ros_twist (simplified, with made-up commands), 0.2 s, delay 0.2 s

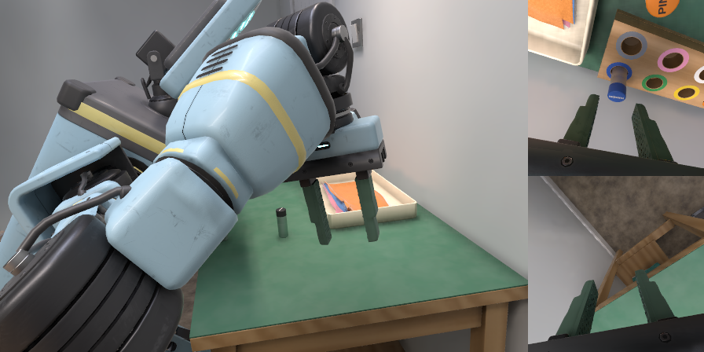R 398 -407 986, 14 -7 -99, -87 47 -16, 45. L 676 356 903, 47 6 -88, -10 99 1, 40. Base. Camera 281 -805 1178, 7 96 -27, 99 -10 -11

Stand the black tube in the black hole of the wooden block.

right_twist: {linear: {x: 0.000, y: 0.000, z: 0.000}, angular: {x: 0.00, y: 0.00, z: 0.00}}
right_gripper: {position: 0.045}
left_twist: {linear: {x: -0.095, y: -0.048, z: 0.046}, angular: {x: 0.00, y: 0.00, z: -0.26}}
left_gripper: {position: 0.040}
cmd_vel: {linear: {x: 0.000, y: 0.000}, angular: {z: 0.00}}
